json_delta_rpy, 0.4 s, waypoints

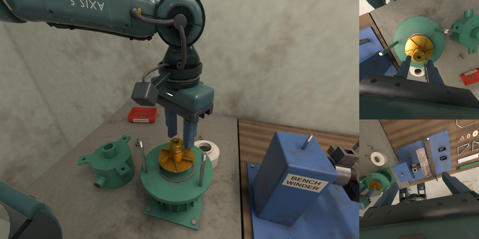R 422 -201 381, 0 0 -100, 0 -100 0, 110. L 347 121 202, 1 0 -100, 42 91 0, 40. Base. Head 21 34. Camera 112 32 419, 77 30 -57, 36 -93 0

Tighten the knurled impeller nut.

{"right": {"position": {"x": 0.1, "y": 0.1, "z": 0.0}}, "left": {"position": {"x": -2.3, "y": -0.6, "z": 0.2}, "rotation": {"roll": -0.1, "pitch": 0.0, "yaw": 0.1}}, "base": {"forward": 0.1, "left": 0.2, "turn_left": 0.0}}
